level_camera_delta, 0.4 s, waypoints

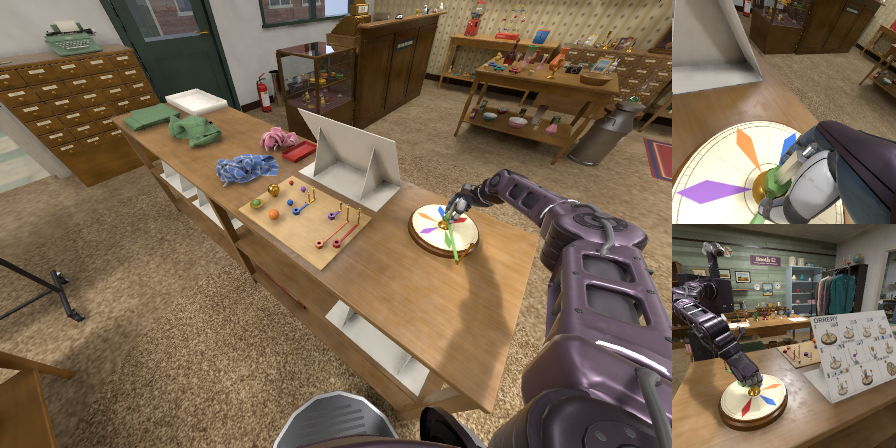R 366 515 515, -31 94 -13, 16 18 97, 26, tips 13 12 104, 12 66 105, 6 36 58, -8 35 51, -18 34 46. Base. Head -10 47. Camera 590, 0 73 68, 100 0 0

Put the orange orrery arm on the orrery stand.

R535478495500500500498t500503500i500498500m499500504r500498504l500499504 B500500500
